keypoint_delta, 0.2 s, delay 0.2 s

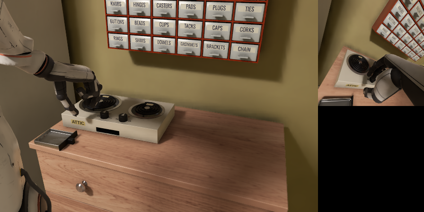R -254 393 824, 13 98 15, 67 -20 72, 40, tips 21 36 177, 34 97 178, 9 97 178, -14 58 93, -30 55 84. Base. Camera 505, 0 43 90, 100 0 0

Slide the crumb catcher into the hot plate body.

R418544457532496542513477538t500500500i500500500m500500500r500500501l501500500 B500500500
